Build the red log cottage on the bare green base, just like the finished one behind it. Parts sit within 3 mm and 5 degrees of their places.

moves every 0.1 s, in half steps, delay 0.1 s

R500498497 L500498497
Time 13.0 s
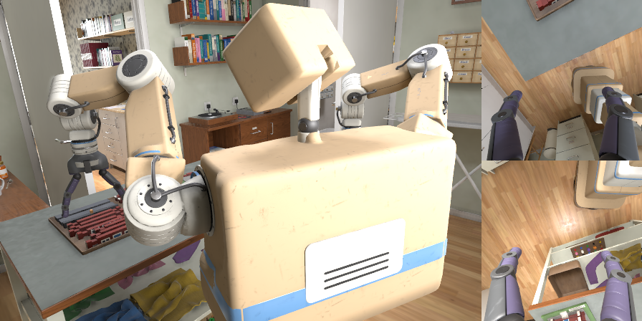C517 R588603512500600500408500461126t500426646i500574647e625514475 L405589447500600500592500539126t500575646i500426647e455510424

R500494497 L500494497
R500484497e492482500 L500486497e497500508
R500472497e489466497 L500474497e496492514
R500460497e489452497 L500462497e496482514
R499452496e489450497 L499452496e495474510
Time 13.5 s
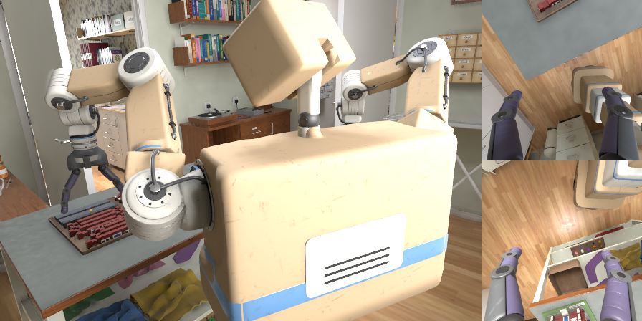C517 R588599512500600500408500461126t500426646i500574647e625510475 L405585447500600500592500539126t500575646i500426647e455509425

R499440499e489444494 L500442497e493468507
R500446497e490448498 L500448497e493468504
R500452497e492454500 L499456496e494468505
R500456497e493456501 L499458496e494468505
R499454499e493454501 L500454497e494464502
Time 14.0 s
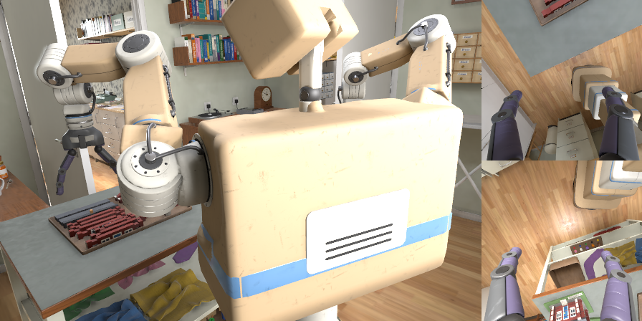C517 R588586512500600500408500461126t500426646i500574647e623497473 L405573447500600500592500539126t500575646i500426647e455500426

R500454497e493454501 L500454497e494460500
R500454497e493454501 L502456496e496458498
R500452497e493454501 L502454496e496458498
R500454497e493454501 L500454497e494460500
R500458497e493456501 L500458497e494462500
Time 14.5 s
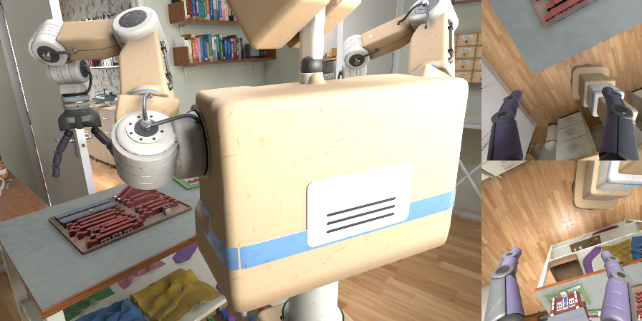C517 R588575512500600500408500461126t500426646i500574647e622485472 L405561447500600500592500539126t500575646i500426647e455489426

R499454496e493456501 L500456497e494458500
R499454496e493456501 L499456496e494458500
R500456497e493456504 L499458496e494460500
R500456497e491454502 L500456497e496458501
R500462497e493458504 L500462497e497462503
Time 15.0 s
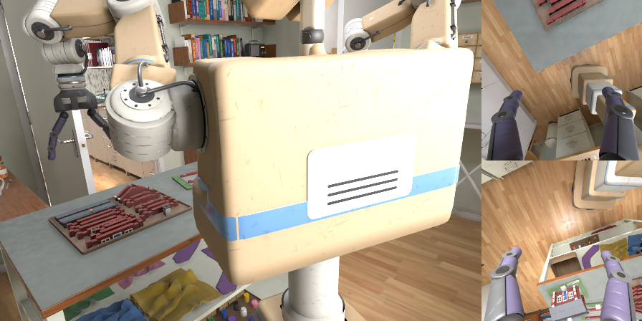C517 R588564512500600500408500461126t500426646i500574647e622473472 L405550447500600500592500539126t500575646i500426647e454478426

R500470497e493464507 L500470497e497468505
R500482497 L500484497
R500492497
hold
hold
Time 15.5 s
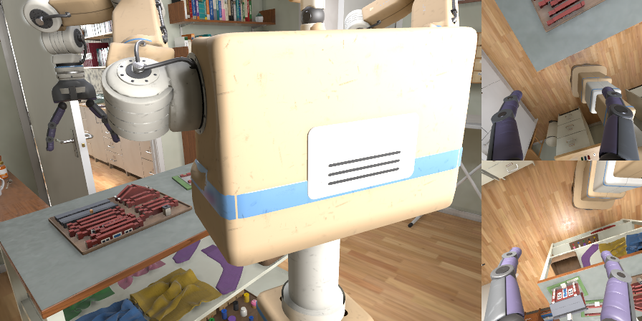C517 R588559512500600500408500461126t500426646i500574647e621465472 L405545447500600500592500539126t500575646i500426647e455472427

L500496494
hold
B500500501
B500498505
B501496511
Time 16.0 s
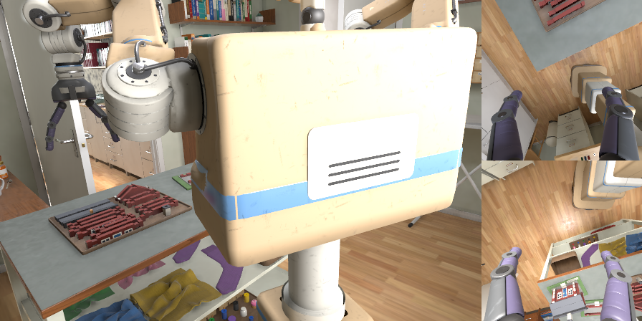C517 R587559513500600500408500461126t500426646i500574647e621465472 L405545447500600500592500539126t500575646i500426647e455472427

B501493517
B502491523
B502489528
B503487533
B503484539
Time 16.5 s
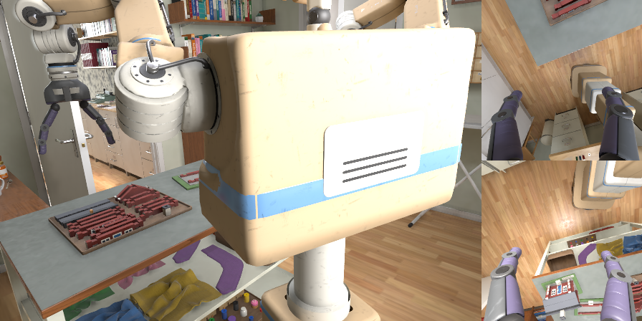C517 R581559519500600500411500454126t500426646i500574647e619465480 L405545439500600500589500546126t500575646i500426647e455472424

B503482545
B504481550
B505479555
B505477558
B505475564
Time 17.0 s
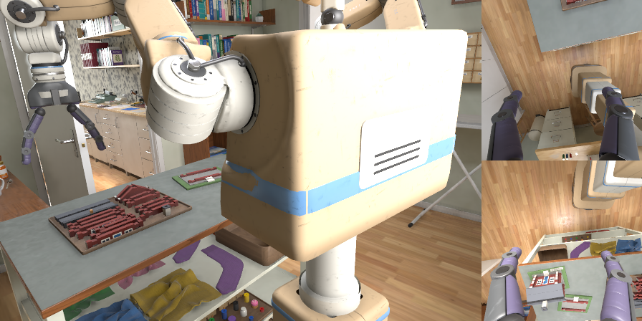C517 R566559531500600500421500439126t500426646i500574647e610465498 L406545422500600500579500561126t500575646i500426647e459472416

B506474567
B506473570
B507471574
B507470578
B508469580
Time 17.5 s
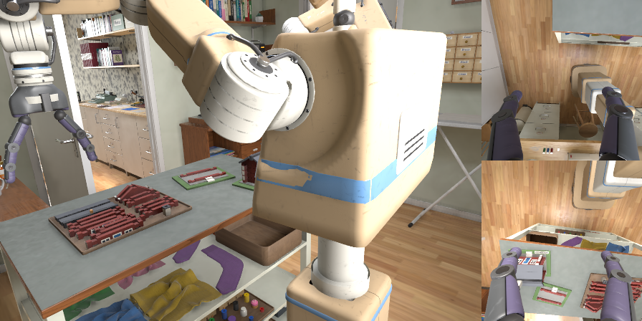C517 R541559544500600500439500421126t500426646i500574647e592465523 L414545397500600500561500579126t500575646i500426647e466472405

B508468583
B508467584
B508466588
B508466587
B508466589
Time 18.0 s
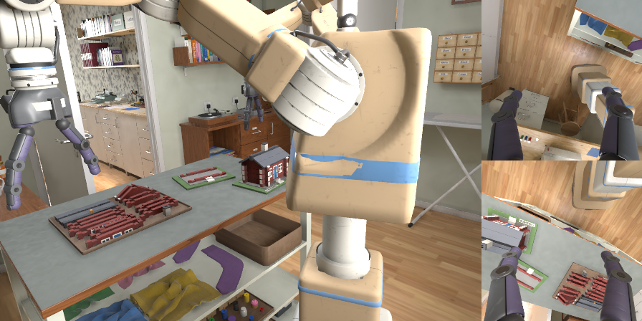C517 R508559550500600500465500406126t500426646i500574647e563465545 L431545372500600500534500594126t500575646i500426647e478472395

B508466589
B509465590
B509466587
B508466587
B508466588
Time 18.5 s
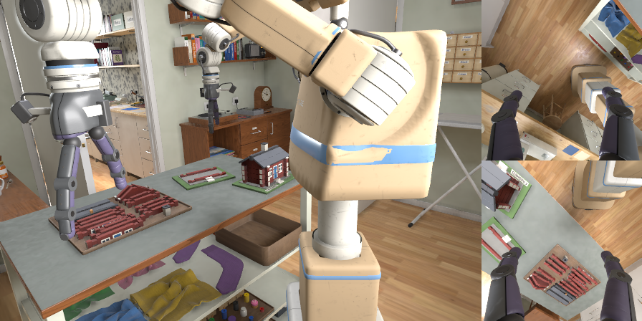C517 R472559546500600500497500400126t500426646i500574647e526465559 L456545352500600500503500600126t500575646i500426647e494472389

B508466588
B508467585
B508469580
B508470578
B507470577
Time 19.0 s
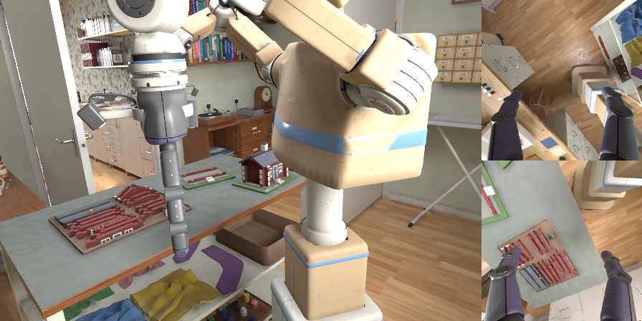C517 R441559531500600500528500404126t500426646i500574647e489465560 L485545342500600500472500596126t500575646i500426647e510472388

B506471575
B506473570
B506475564
B505476562
B505478558
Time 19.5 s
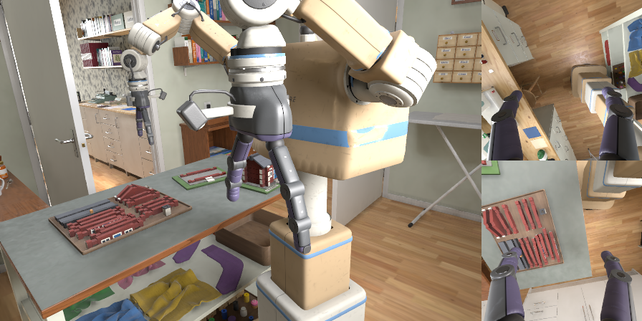C517 R420559511500600500551500414126t500426646i500574647e458465551 L511545340500600500449500586126t500575646i500426647e523472391

B504480552
B504481548
B503483543
B503485537
B503487532
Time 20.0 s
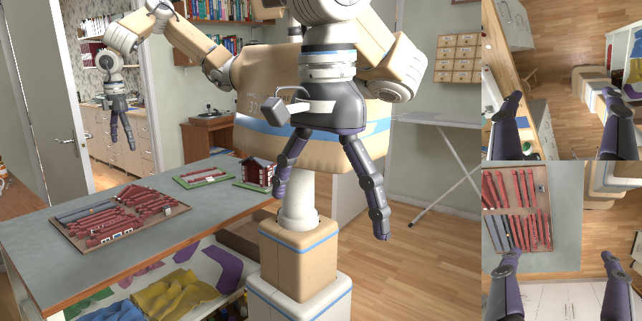C517 R409559495500600500566500425126t500426646i500574647e438465541 L529545343500600500434500575126t500575646i500426647e531472396

B502490525
B501492520
L504498500 B501494514
B501496509
hold
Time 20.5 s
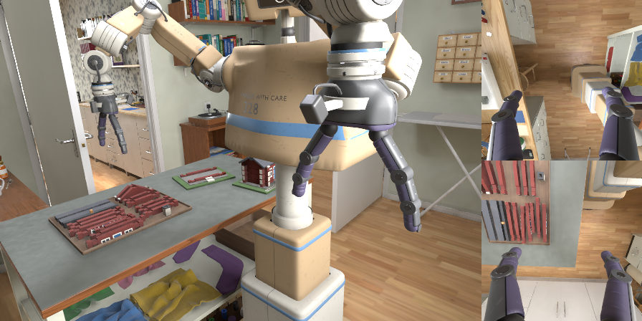C517 R405559488500600500571500430126t500426646i500574647e429465535 L536545345500600500429500570126t500575646i500426647e535472398

hold
hold
hold
E492501
E474502
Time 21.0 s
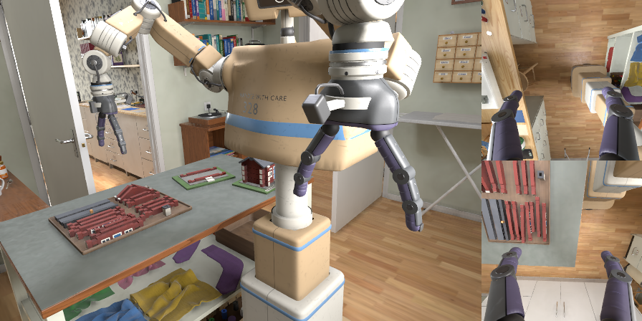C517 R404559487500600500572500430126t500426646i500574647e429465534 L536545345500600500428500570126t500575646i500426647e535472399

E448505
E419507
E392510
E368512
E347514
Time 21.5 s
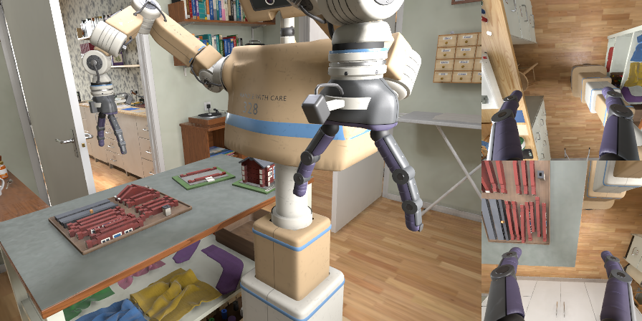C517 R404559488500600500572500430126t500426646i500574647e429465534 L536545345500600500428500570126t500575646i500426647e535472398

E332516
E324517
E324517
E330516
E343514
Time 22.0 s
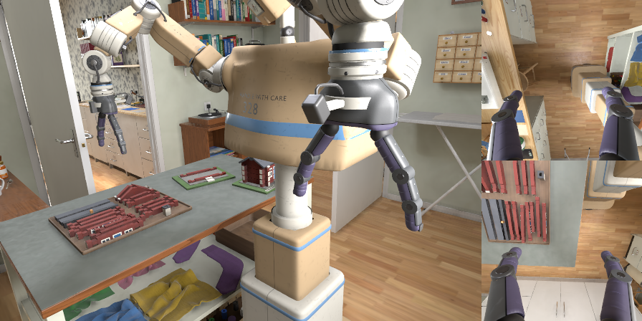C517 R404559488500600500572500430126t500426646i500574647e429465534 L536545345500600500428500570126t500575646i500426647e535472399

E364512
E387510
E416508
E447505
hold
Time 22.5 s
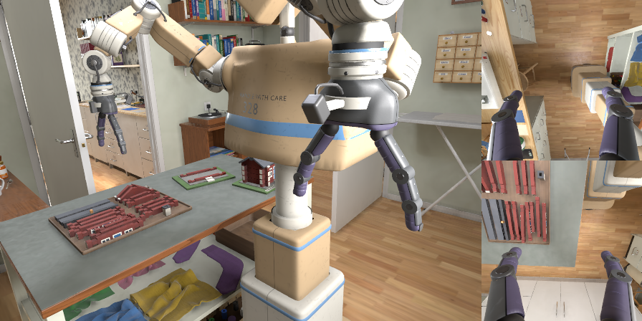C517 R404559488500600500572500430126t500426646i500574647e429465534 L536545345500600500428500570126t500575646i500426647e535472399

hold
hold
hold
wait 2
R496502508500494500500
R489508517500486500500e487516506
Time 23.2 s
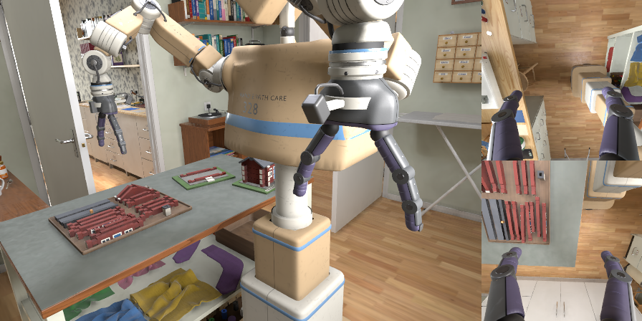C517 R404559488500600500572500430126t500426646i500574647e429465534 L536545345500600500428500570126t500575646i500426647e535472398

R470520536500470500500e474534522
R454530551500456500500e470542530
R442538565500446500500
R437542571501440502500
R439542570500438503500
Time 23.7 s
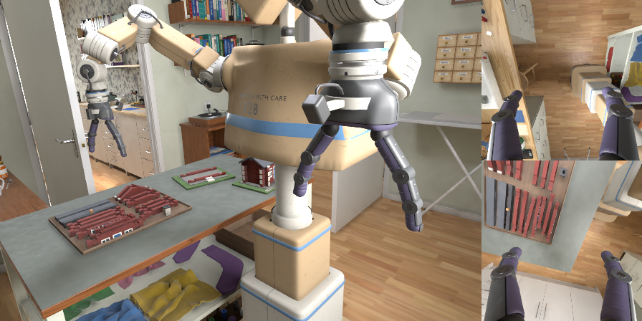C517 R395566498501600500589499455126t500426646i500574647e423473541 L536545345500600500428500570126t500575646i500426647e535472398

R439542570500438503500
R439542570500438503500
R436542570501438502500
R436542570501438502500
R437540568500438503500
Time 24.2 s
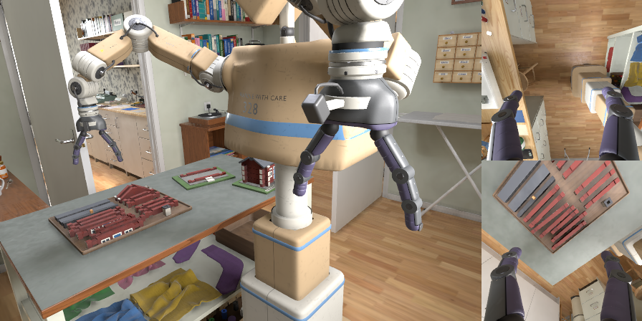C517 R378578516501600500600499509126t500426646i500574647e420480543 L536545345500600500428500570126t500575646i500426647e535472398

R437542571500438503500
R439540570500440503500
R444538563500442503500
R447536558500446503500
R462524542498462501500
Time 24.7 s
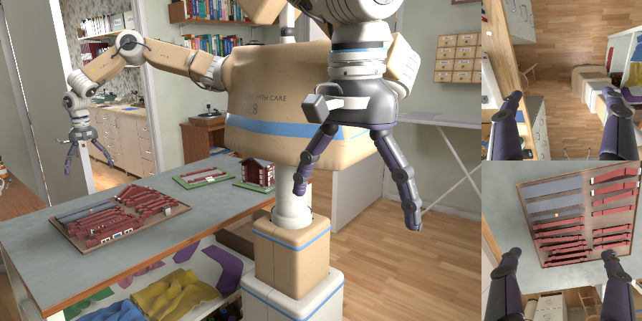C517 R361589534501600500581499559126t500426646i500574647e414491540 L536545345500600500428500570126t500575646i500426647e535472398

R480512522498478501500
R494502508500490503500
hold
R504496499
R504496499500500500500
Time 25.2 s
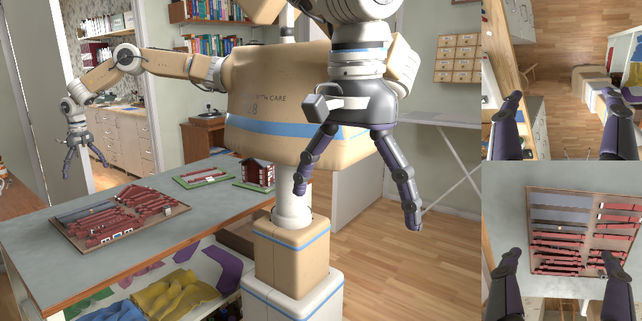C517 R354594540500600500568500574126t500426646i500574647e412499539 L536545345500600500428500570126t500575646i500426647e535472398

hold
hold
hold
R506496500
hold
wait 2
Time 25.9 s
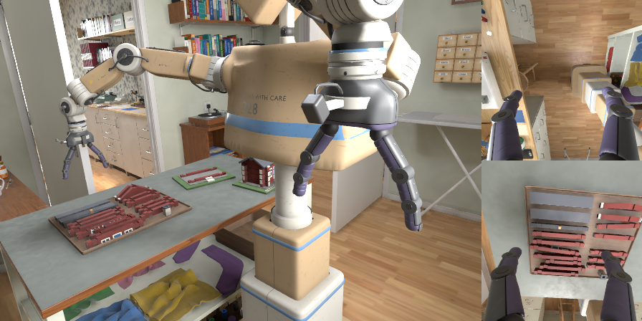C517 R355594540500600500568500574126t500426646i500574647e412499539 L536545345500600500428500570126t500575646i500426647e535472398

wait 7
B503500500
B510500500
B519500500
B528500500
B533500500
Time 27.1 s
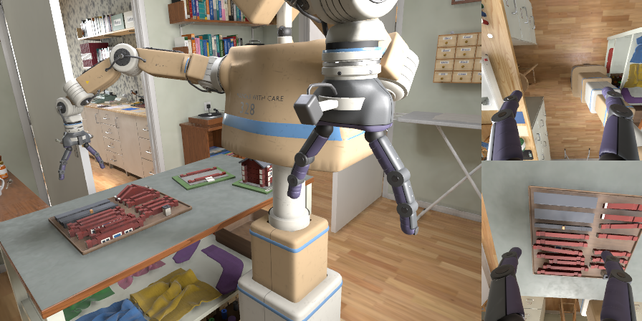C517 R351593537500600500568500573126t500426646i500574647e409499536 L533545342500600500428500570126t500575646i500426647e533472395

B533501500
B529501500
B522500500
B512500500
hold
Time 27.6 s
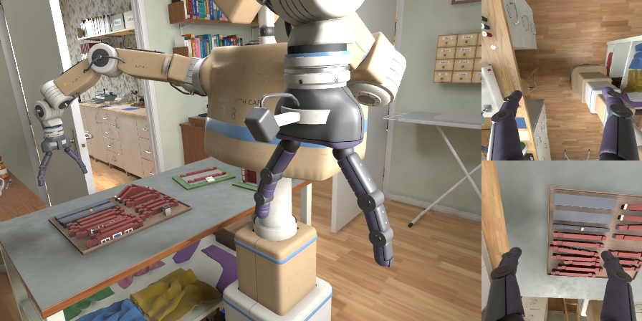C517 R340594525500600500568500574126t500426646i500574647e399499526 L522545330500600500428500570126t500575646i500426647e522472385

hold
hold
hold
hold
hold
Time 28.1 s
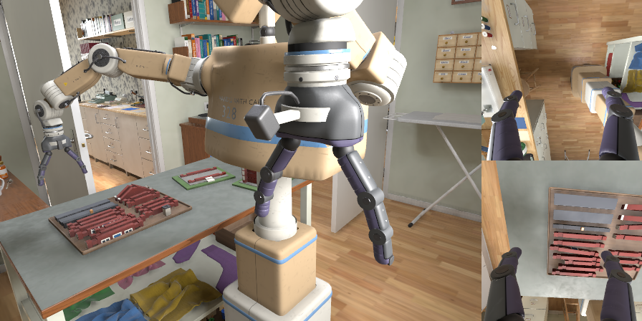C517 R341594525500600500568500574126t500426646i500574647e398499525 L522545330500600500428500570126t500575646i500426647e521472384

hold
hold
R506498510
R506502526
R510510555
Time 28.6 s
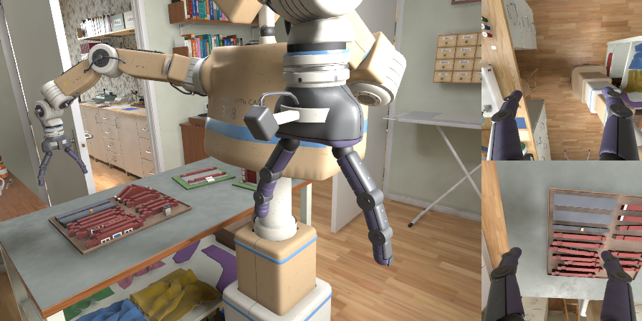C517 R341594527500600500568500574126t500426646i500574647e398499525 L522545330500600500428500570126t500575646i500426647e521472384

R514518582
R521524603
R529526609500502500500
R535528607
R541528601
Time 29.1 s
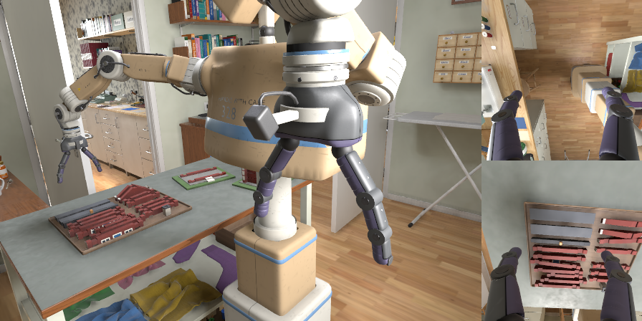C517 R345601550501600500568500573126t500426646i500574647e400503537 L522545331500600500428500570126t500575646i500426647e521472384

R551530598501502502500
R563530593
R572530586
R579530578
R588532567
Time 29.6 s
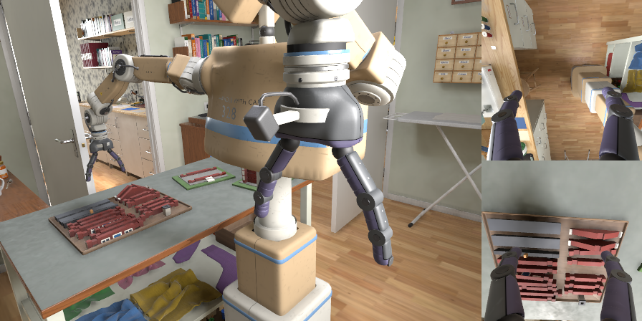C517 R359610575500600500569500572126t500426646i500574647e406506552 L522545330500600500428500570126t500575646i500426647e522472383

R597534559500502500500
R605532550
R611530545
R613526535502502499500
R613526528
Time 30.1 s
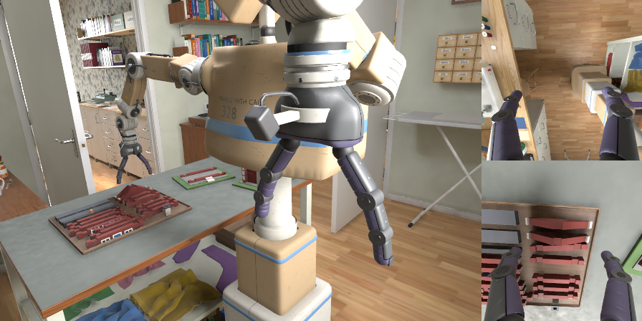C517 R385619588500600500570500572126t500426646i500574647e413504563 L522545330500600500428500570126t500575646i500426647e522472383

R606524520
R598522514500502500500
R570514506
R545508504
R520502502
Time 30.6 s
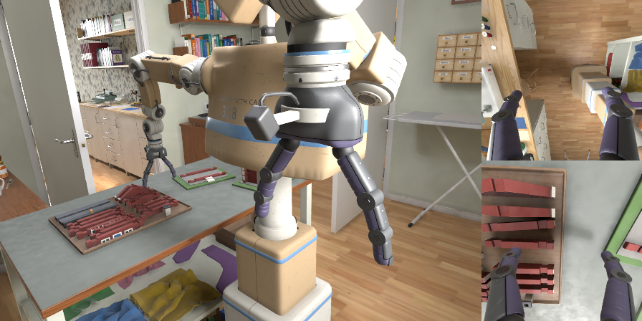C517 R407625592500600500571500571126t500426646i500574647e415505565 L522545330500600500428500570126t500575646i500426647e522472383

hold
hold
R503496500
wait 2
Re509494508
hold
Re514494514
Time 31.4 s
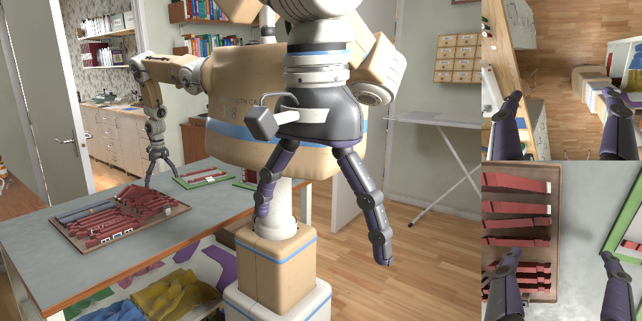C517 R409625592500600500571500571126t500426646i500574647e416505566 L522545330500600500428500570126t500575646i500426647e522472383

hold
Re513496512
R503498500
hold
hold
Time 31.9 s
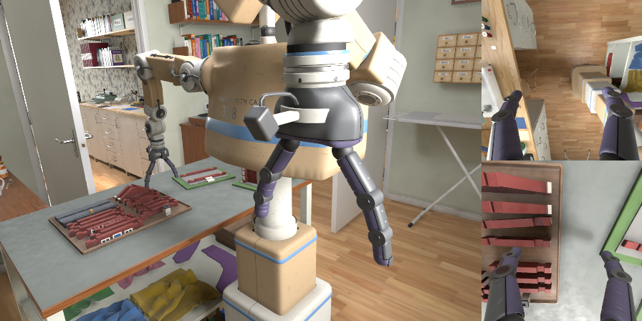C517 R409625592500600500571500571126t500426646i500574647e419504569 L522545330500600500428500570126t500575646i500426647e522472383

hold
R492496499503500503500
R478496495505500506500
R448496489509500511500
R423496486516500516500
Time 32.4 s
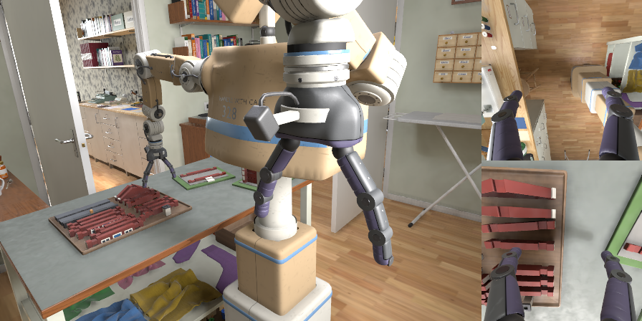C517 R405625592497600503571500571126t500426646i500574647e419503569 L522545330500600500428500570126t500575646i500426647e522472383

R405494483520500520500
R395494481521500522500
R395494481522500520500
R392494481524500522500
R395494481521500522500
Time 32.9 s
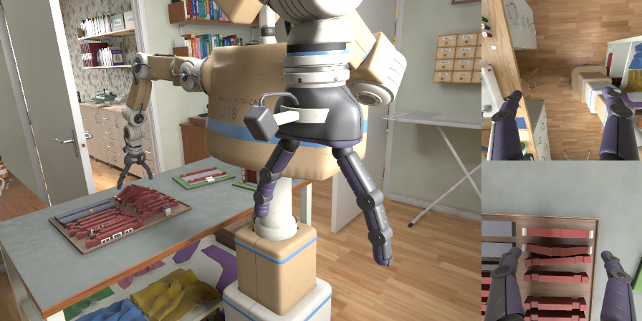C517 R378625587481596520571500571126t500426646i500574647e417506567 L522545330500600500428500570126t500575646i500426647e522472383

R394498480522500523500
R397508480522500523500
R401520482521500522500
R415534486518500519500
R432542487516500516500
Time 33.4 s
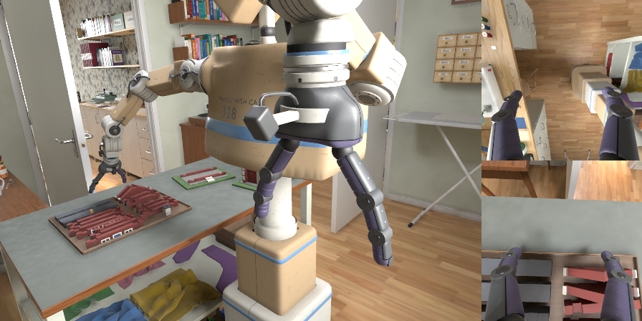C517 R350627583464586536571500571126t500426646i500574647e414523564 L522545330500600500428500570126t500575646i500426647e522472383

R460534489509498511500
R482518494505498506500
R496506498
R502500499
hold
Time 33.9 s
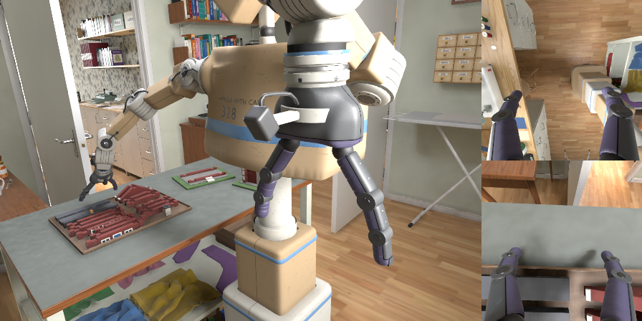C517 R342634582459581541571500571126t500426646i500574647e412538555 L522545330500600500428500570126t500575646i500426647e522472383

hold
hold
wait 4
R506492500
hold
hold
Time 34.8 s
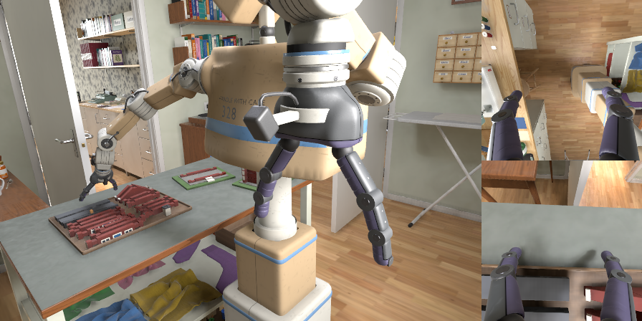C517 R342634582459581542570500571126t500426646i500574647e412538556 L522545330500600500428500570126t500575646i500426647e522472383

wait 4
R504500499
R506508498
R507518496
R506526495
R508524494
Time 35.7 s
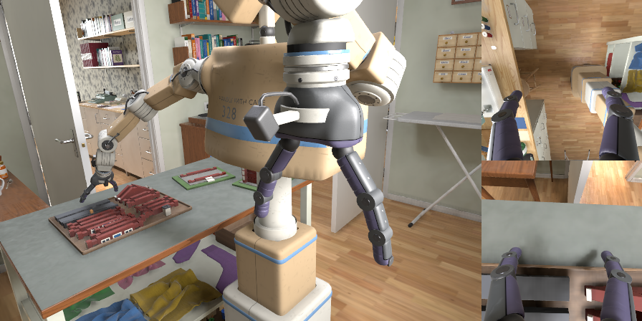C517 R343636581459581541570500571126t500426646i500574647e412540555 L522545330500600500428500570126t500575646i500426647e522472383

R510518494
R515508490
R521500482
R532496470
R545498457
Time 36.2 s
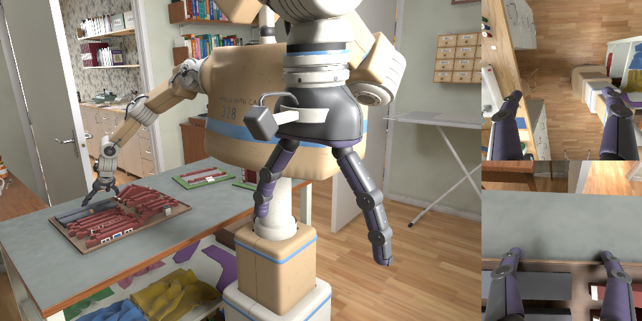C517 R345641579458581542571500571126t500426646i500574647e413543554 L522545330500600500428500570126t500575646i500426647e522472383

R551498452
R554498449
R554498449
R554498449
R552498451
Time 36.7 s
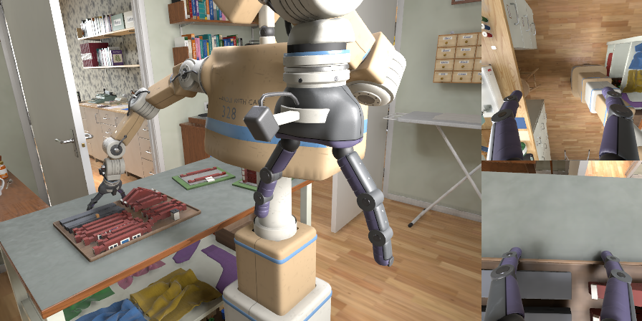C517 R356640568458581542571500571126t500426646i500574647e414538558 L522545330500600500428500570126t500575646i500426647e522472383

R554498449i500501500
R552498451
R549498453
R539500462
R529498473t500499499i500501499
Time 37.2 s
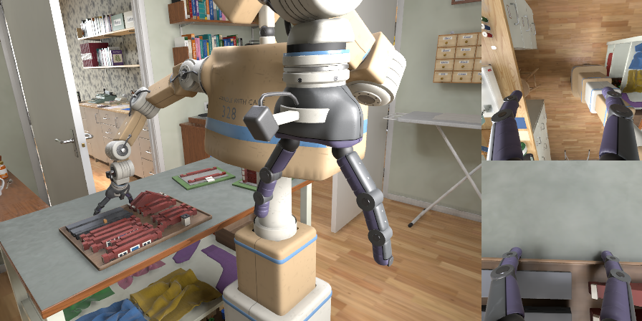C517 R367640557458581542571500571126t500426646i500574647e414538558 L522545330500600500428500570126t500575646i500426647e522472383

R515494487
R506490495
R500474503t500499500
R498460504t500499500
R498462504i500499500
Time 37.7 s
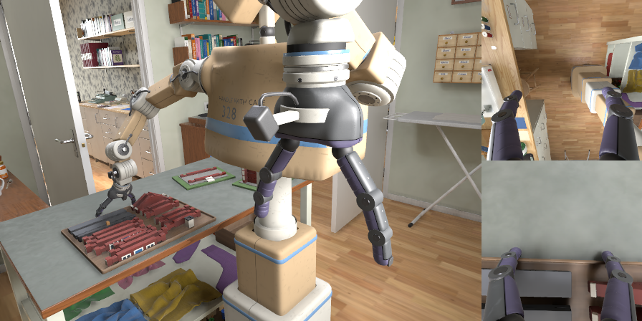C517 R370638554459581541570500571126t500425646i500575646e414537558 L522545330500600500428500570126t500575646i500426647e522472383

R500474503t500501500
hold
R501494502
hold
hold
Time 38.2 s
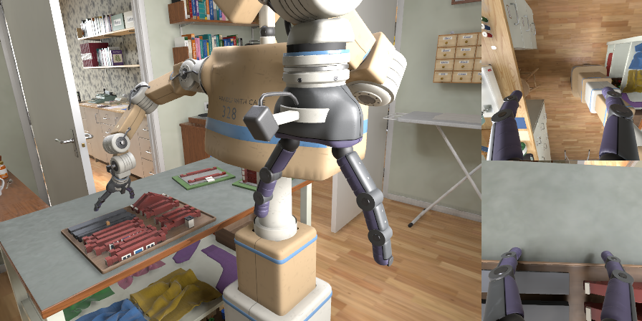C517 R369633554459581541570500571126t500426646i500574646e413533560 L522545330500600500428500570126t500575646i500426647e522472384

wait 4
B499500500
B498500500
B497500500
B496500500
B494500500
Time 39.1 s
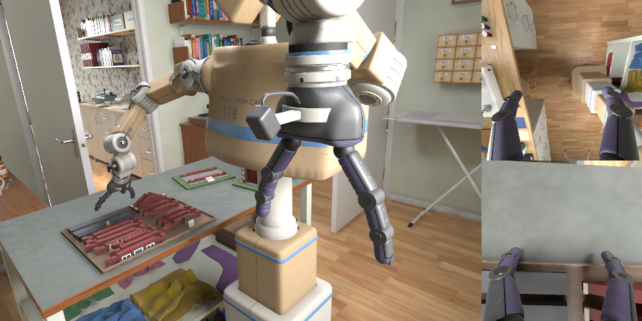C517 R370633555459581541570500571126t500426646i500574646e414533560 L523545331500600500428500570126t500575646i500426647e522472384

B493499500
B492499500
B492500500
B491500500
L504500499 B490499500
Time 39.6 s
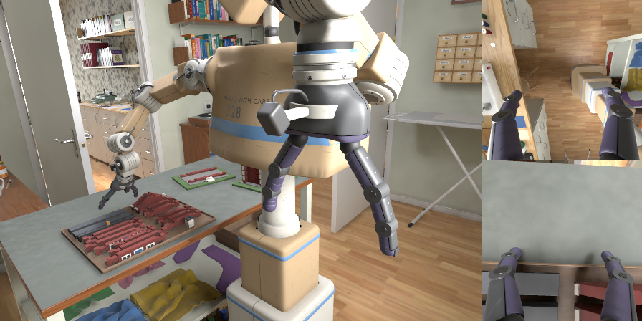C517 R373633558459581541570500571126t500426646i500574646e416533563 L525545334500600500428500570126t500575646i500426647e524472387

B490499500
B489500500
B489500500
B489499500
B489499500
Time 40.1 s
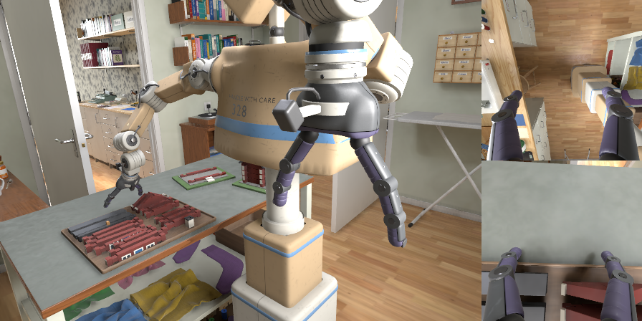C517 R376633562459581541570500571126t500426646i500574646e420533567 L529545338500600500428500570126t500575646i500426647e528472391

B489500500
B490500500
B490499500
B490499501
B491500501
